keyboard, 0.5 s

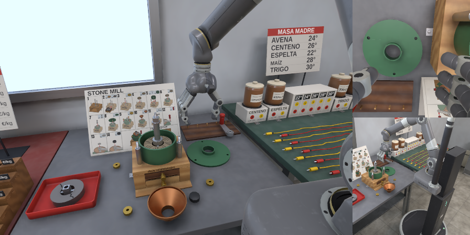R 79 332 686, -4 100 -1, -98 -4 -18, 91, tips 0 -62 176, 30 52 178, 0 52 178, -30 52 178. Base. Camera 533, -1 44 90, 100 3 0

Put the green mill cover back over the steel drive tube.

> d44 f100 w22 q2 x17 thumb 0 10 0 index 0 -4 -1 middle 0 -5 0 ring 0 -5 0
